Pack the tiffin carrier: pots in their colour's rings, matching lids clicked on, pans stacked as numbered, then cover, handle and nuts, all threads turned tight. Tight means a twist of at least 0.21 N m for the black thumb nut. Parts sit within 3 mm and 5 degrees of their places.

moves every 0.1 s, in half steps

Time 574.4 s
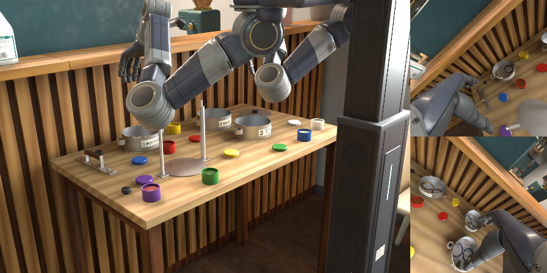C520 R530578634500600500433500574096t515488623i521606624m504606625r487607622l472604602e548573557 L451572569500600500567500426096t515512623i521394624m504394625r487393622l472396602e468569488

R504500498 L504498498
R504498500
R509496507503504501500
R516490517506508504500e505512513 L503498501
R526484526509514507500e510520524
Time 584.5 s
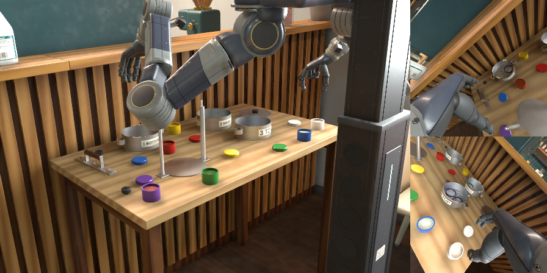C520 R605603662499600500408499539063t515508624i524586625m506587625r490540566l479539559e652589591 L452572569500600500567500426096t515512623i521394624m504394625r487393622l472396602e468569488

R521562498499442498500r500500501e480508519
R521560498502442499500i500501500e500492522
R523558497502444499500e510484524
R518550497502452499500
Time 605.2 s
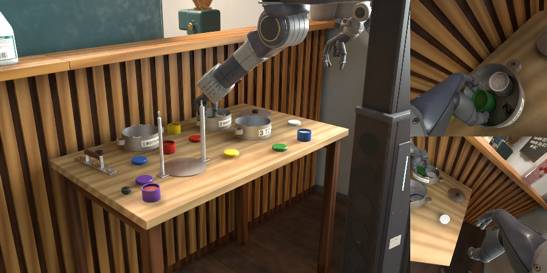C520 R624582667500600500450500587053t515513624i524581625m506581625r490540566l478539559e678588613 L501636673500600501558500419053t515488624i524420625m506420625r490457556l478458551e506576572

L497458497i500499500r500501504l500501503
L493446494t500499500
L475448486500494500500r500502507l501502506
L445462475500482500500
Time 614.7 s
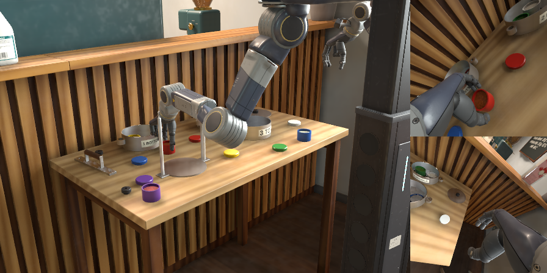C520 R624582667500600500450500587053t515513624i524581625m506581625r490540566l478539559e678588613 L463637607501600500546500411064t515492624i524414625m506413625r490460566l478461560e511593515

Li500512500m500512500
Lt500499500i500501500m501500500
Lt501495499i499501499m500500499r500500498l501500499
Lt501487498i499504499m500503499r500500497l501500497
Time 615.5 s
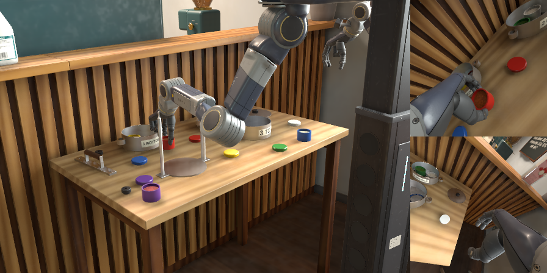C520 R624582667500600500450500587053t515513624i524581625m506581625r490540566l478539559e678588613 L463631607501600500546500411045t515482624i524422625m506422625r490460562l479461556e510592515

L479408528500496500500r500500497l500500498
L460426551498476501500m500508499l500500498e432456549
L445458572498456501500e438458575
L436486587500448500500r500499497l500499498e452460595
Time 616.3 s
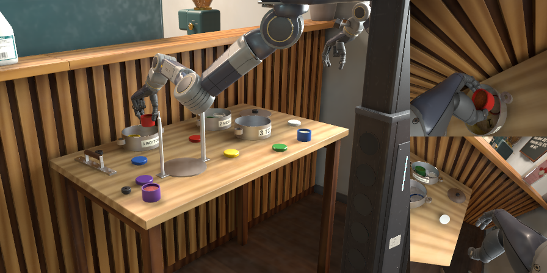C520 R624582667500600500450500587053t515513624i524581625m506581625r490540566l478539559e678588613 L443620634501600499581499442045t515482624i524422625m506422625r490459557l478459552e491576543

hold
Lr500499499l500499499
hold
hold
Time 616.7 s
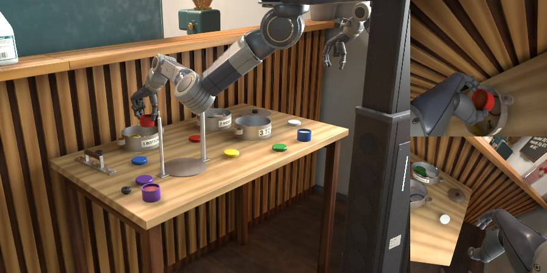C520 R624582667500600500450500587053t515513624i524581625m506581625r490540566l478539559e678588613 L443620634501600500581499442045t515482624i524422625m506422625r490458556l478458551e491576544

L499498498
L501506497500498500500
L502522495501496502500
L502542495
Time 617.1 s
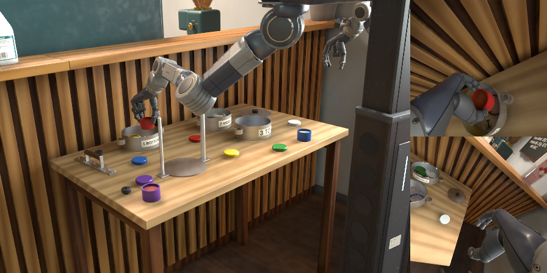C520 R624582667500600500450500587053t515513624i524581625m506581625r490540566l478539559e678588613 L443623633500600500582500443045t515482624i524422625m506422625r490458556l478458551e492577544

L501558497
L502556499
L502538499
L501522497
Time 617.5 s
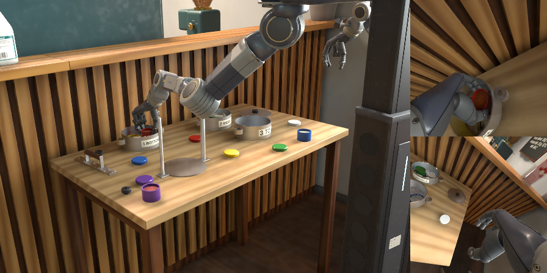C520 R624582667500600500450500587053t515513624i524581625m506581625r490540566l478539559e678588613 L443635633500600500582500443045t515482624i524422625m506422625r490458556l478458551e495580545

L501516497
L501510497
L499506498500498500500
hold
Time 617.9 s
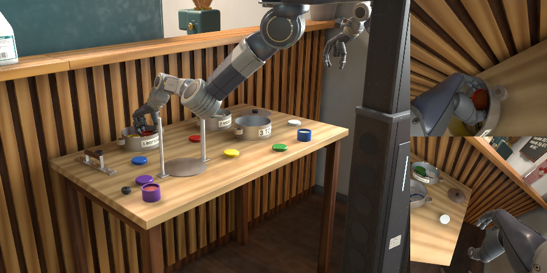C520 R624582667500600500450500587053t515513624i524581625m506581625r490540566l478539559e678588613 L443636633500600500582500443045t515483624i524422625m506423625r490458556l478458551e496581545

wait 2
Lt500491499i500504500m500503499
Lt500499500i500499500m500500501
Lt500501500i500498500m500498500
Lt500502500i500497500m500497500
L501500497t500502500
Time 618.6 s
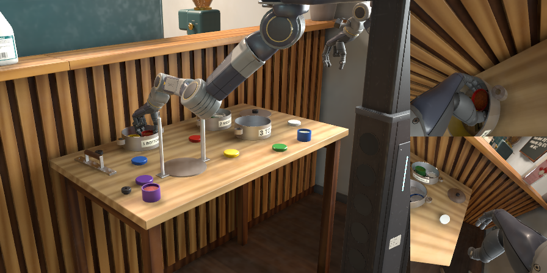C520 R624582667500600500450500587053t515513624i524581625m506581625r490540566l478539559e678588613 L443637633500600500583500444050t515486624i524420625m506420625r490458556l478458551e496581545

Li500499500
L501488497e493492499
L501472497t500501500r500500503l501502504e488488496
L500448494r500501504l500501503
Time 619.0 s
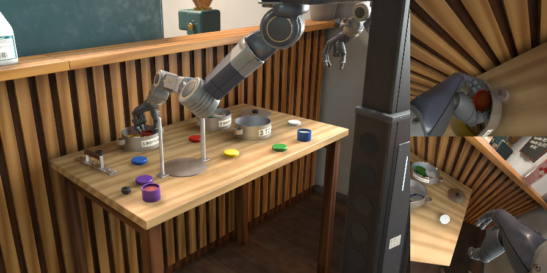C520 R624582667500600500450500587053t515513624i524581625m506581625r490540566l478539559e678588613 L443633633500600500583500444052t515487624i524419625m506420625r490458558l478459553e494580544

L499420487r500502507l501502506
L493414468500508500500l500501503
L487434441500524500500r500501504l500500503
L481462415499538498500r500500502l500500502
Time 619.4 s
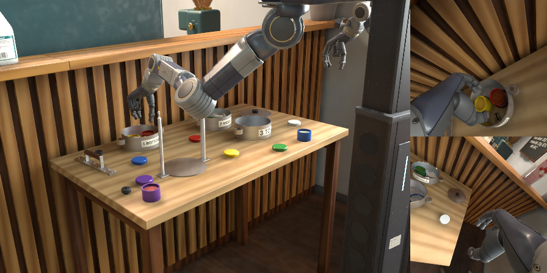C520 R624582667500600500450500587053t515513624i524581625m506581625r490540566l478539559e678588613 L441617624499600500575501434052t515487624i524419625m506420625r490460564l478460557e492578537

L475486396499548498500r500500502e501502411
L475498385500552500500e507500411
L480504381500552500500r500500501l501500501
L489506382500552500500
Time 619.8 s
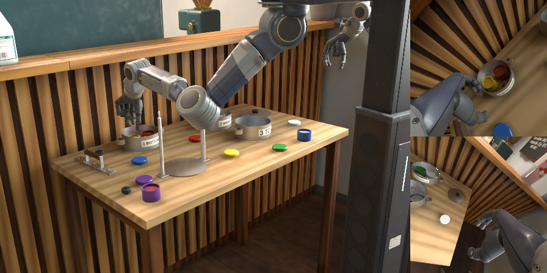C520 R624582667500600500450500587053t515513624i524581625m506581625r490540566l478539559e678588613 L436617599500600500545500411052t515487624i524419625m506420625r490460566l479461559e494579518

L495506381499552498500
L504504382499552498500
L510506381498552501500
L518506380498552501500e512488454
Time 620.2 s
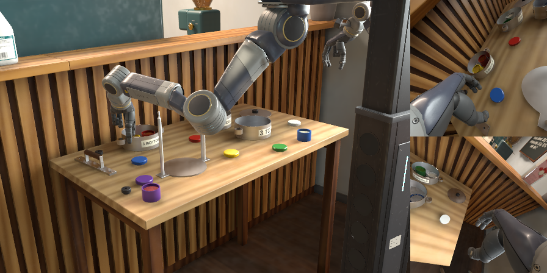C520 R624582667500600500450500587053t515513624i524581625m506581625r490540566l478539559e678588613 L436618576499600500513500401052t515487624i524419625m506420625r490460566l479461559e499579506

L525506382497554499500e509482458
L532506383499558498500e506482463
L538506387499558498500e507484465
L543506388497556499500e511484463
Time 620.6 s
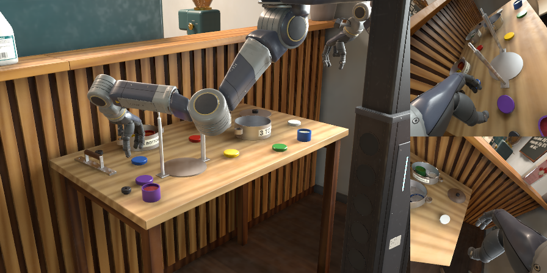C520 R624582667500600500450500587053t515513624i524581625m506581625r490540566l478539559e678588613 L444620548499600501466501406052t515487624i524419625m506420625r490460566l479461559e501576496

L548506390497554499500e515486464
L551506393497552499500e518488465
L554506398497550499500e522488465
L548504416497540499500e520490470
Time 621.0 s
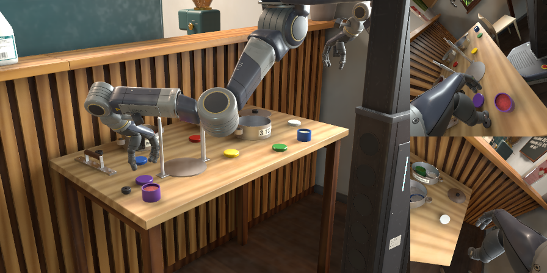C520 R624582667500600500450500587053t515513624i524581625m506581625r490540566l478539559e678588613 L455621525499600502434501425052t515487624i524419625m506420625r490460566l479461559e506574488

L534502441497528499500
L519502466497516499500
L507500486497508499500
L503500497497502499500
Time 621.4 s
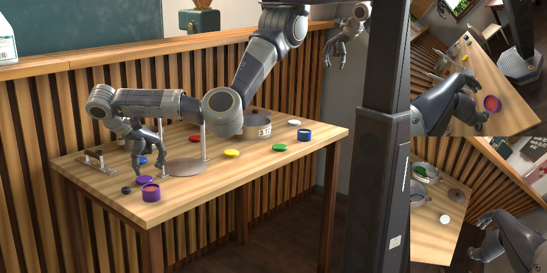C520 R624582667500600500450500587053t515513624i524581625m506581625r490540566l478539559e678588613 L458621519500600501426500432052t515487624i524419625m506420625r490460566l479461559e509573485

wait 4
L504498498
hold
hold
hold
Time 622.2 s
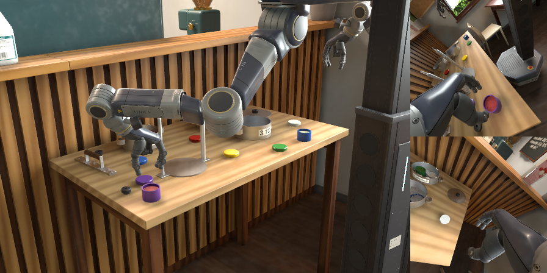C520 R624582667500600500450500587053t515513624i524581625m506581625r490540566l478539559e678588613 L459621519500600500427500432052t515487624i524419625m506420625r490460566l479461559e509573485

L502518499t500507500i500493500m500493500
L503540501
L503558501
L501562502500502500500
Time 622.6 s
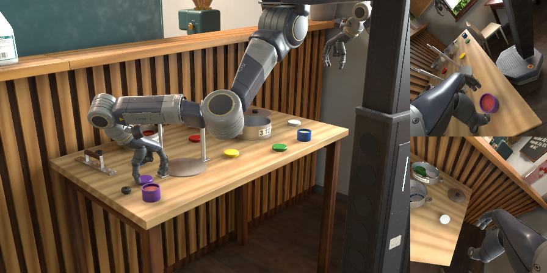C520 R624582667500600500450500587053t515513624i524581625m506581625r490540566l478539559e678588613 L459629519500600500427500432065t515493624i524413625m506413625r490460566l479461559e509575487

L500550500
L502532499
L504514498
hold
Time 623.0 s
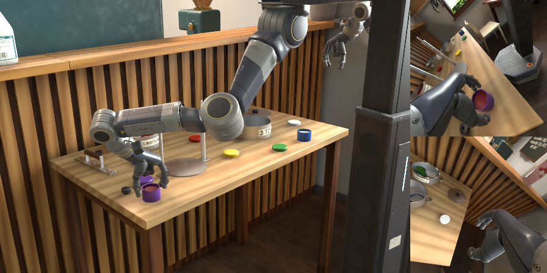C520 R624582667500600500450500587053t515513624i524581625m506581625r490540566l478539559e678588613 L459637520500600500426500433066t515494624i524413625m506413625r490460566l479461559e509577489

L502498499
hold
hold
hold
L500498500
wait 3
Lt500490500i500508500m500508500
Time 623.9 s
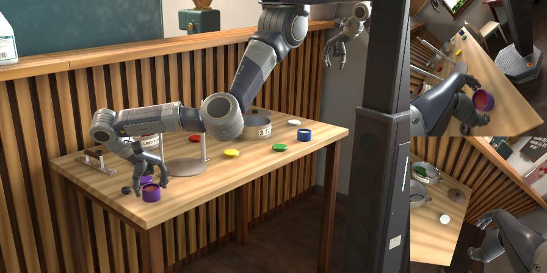C520 R624582667500600500450500587053t515513624i524581625m506581625r490540566l478539559e678588613 L458637520500600500426500433066t515494624i524413625m506413625r490460566l479461559e509577489

Lt500487500i500512500m500512500
Lt500488500i500512500m500512500
Lt501497500i500501500m500501500
Lt501492499i499501500m500501499r500499498l500500499
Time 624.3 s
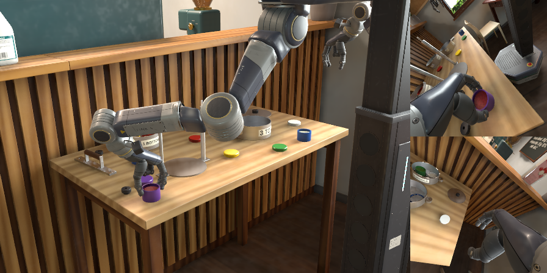C520 R624582667500600500450500587053t515513624i524581625m506581625r490540566l478539559e678588613 L458637520500600500426500433047t515485625i524422626m506422626r490460566l479461559e509577489

Lt501484497i499504499m500504498r500500497l500500497
L502490499t501484497i499507499m500507498
L503472501t501484497i499510498m500510498r500500497l501500498e500490489
L509448511500498500500i499511499r500500497l501499498
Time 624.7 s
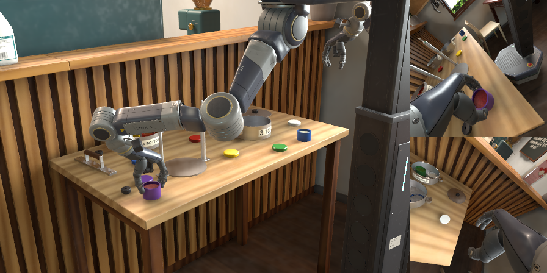C520 R624582667500600500450500587053t515513624i524581625m506581625r490540566l478539559e678588613 L458635520500600500426500433045t515482624i524421625m506421625r490460563l479460556e509576488

L521426530500494500500l500499498
L534414551500488500500t501483497i499509499r500500497l500500498
L543412564500480500500l500500498
L549412573500478500500r500499497l500500498
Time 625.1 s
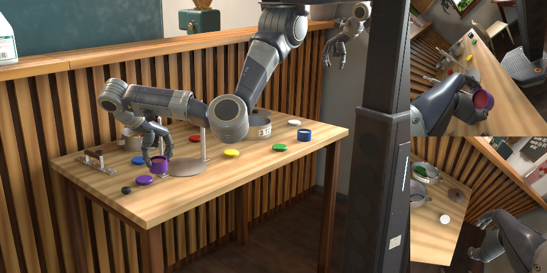C520 R624582667500600500450500587053t515513624i524581625m506581625r490540566l478539559e678588613 L465617530500600500433500426045t515483624i524422625m506422625r491460559l479460554e513578486

L550412575500478500500
L547414574502480499500
L547416574502480499500r499499499l500499499
L549416573502480499500e479496513
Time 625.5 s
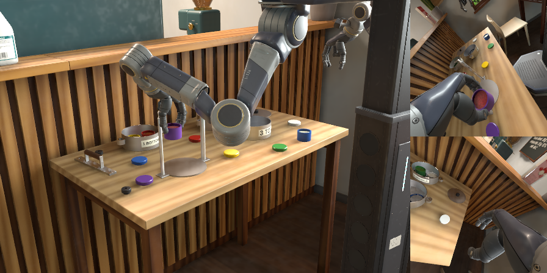C520 R624582667500600500450500587053t515513624i524581625m506581625r490540566l478539559e678588613 L475598547499600499445499417045t515483624i524422625m506422625r490459557l479459552e513581489

L550416575502480499500e469486513
L548414575501480497500r500499499l500499499e457478517
L548414575501480497500e449470523
L550418575500478500500e443464525
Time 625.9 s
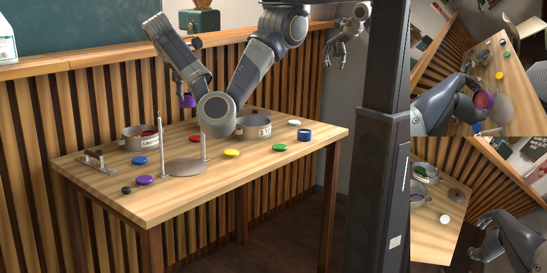C520 R624582667500600500450500587053t515513624i524581625m506581625r490540566l478539559e678588613 L484582562500600500456500410045t515483624i524422625m506422625r490458556l478458551e504576493

L550422575500476500500e439456529
L546442570502478499500
L539476560502484499500
L530508542502490499500
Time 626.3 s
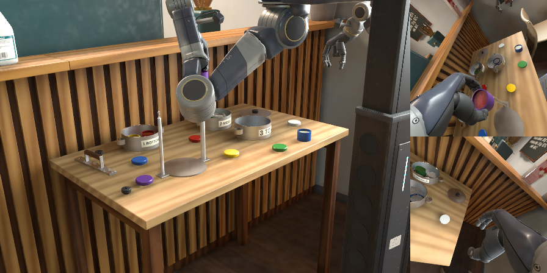C520 R624582667500600500450500587053t515513624i524581625m506581625r490540566l478539559e678588613 L494568578499600499471499404045t515483624i524422625m506422625r490458556l478458551e493568500

L515528520
L506528504
L501514497
L501502497
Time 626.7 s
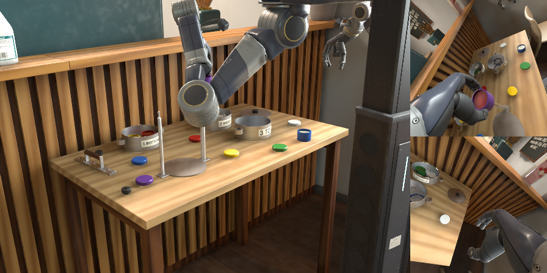C520 R624582667500600500450500587053t515513624i524581625m506581625r490540566l478539559e678588613 L497573582500600500474500404045t515483624i524422625m506422625r490458556l478458551e495572501

hold
hold
B500496505
B500484518
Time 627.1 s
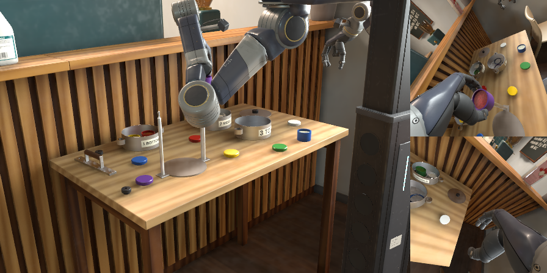C520 R623582667500600500449500586053t515513624i524581625m506581625r490540566l478539559e678588614 L497573582500600500475500403045t515483624i524422625m506422625r490458556l478458551e495572501

Lt500483497r500499500 B501468536
B501456550
B502451555
B502453553
